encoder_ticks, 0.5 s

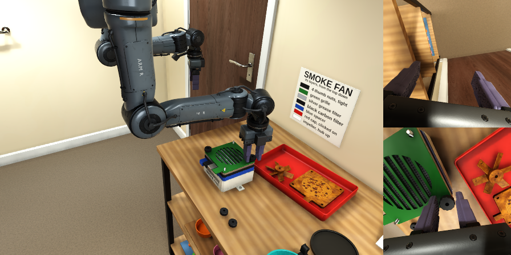R joints -5 2 -20 95 26 -90 80, 382 -156 907, 0 0 -100, 100 9 0, 33. L joints -31 -8 14 129 5 -97 -21, 240 314 991, 0 0 -100, 0 100 0, 94. Torso joints 726. Base. Camera 89 -836 1482, 10 84 -54, 99 -12 0
1988,2070,1818,3133,2338,1029,2954,33,1698,1960,2207,3516,2109,939,1807,94,726,0,0,2048

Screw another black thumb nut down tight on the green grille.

1977,2067,1893,3142,1988,1029,2467,33,1698,1961,2207,3516,2109,939,1807,94,726,0,0,2048
